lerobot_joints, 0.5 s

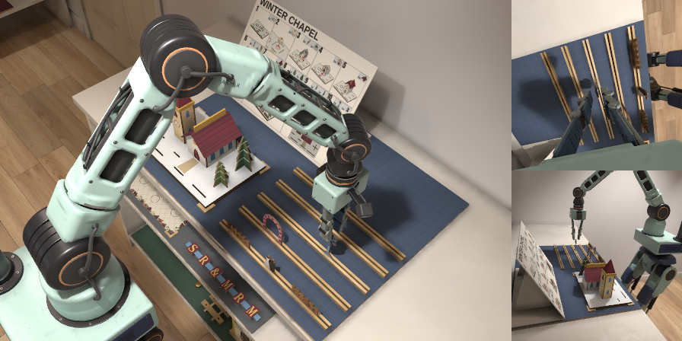R joints 4 36 -21 101 17 46 57, 501 -169 947, 0 0 -100, -100 0 0, 22. Torso joints 399. Base. Camera -45 -543 1914, 42 48 -77, 75 -66 0
{"j1.pos": 4.2, "j2.pos": 35.8, "j3.pos": -20.5, "j4.pos": 101.4, "j5.pos": 16.7, "j6.pos": 45.7, "j7.pos": 56.9, "grip.pos": 16, "t1.pos": 399.4, "forward.pos": 0.0, "left.pos": 0.0, "turn_left.pos": 0.0}

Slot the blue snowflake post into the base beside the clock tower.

{"j1.pos": 5.1, "j2.pos": 38.5, "j3.pos": -19.5, "j4.pos": 101.4, "j5.pos": 17.9, "j6.pos": 43.4, "j7.pos": 56.0, "grip.pos": 16, "t1.pos": 399.4, "forward.pos": -0.1, "left.pos": 0.1, "turn_left.pos": 0.0}
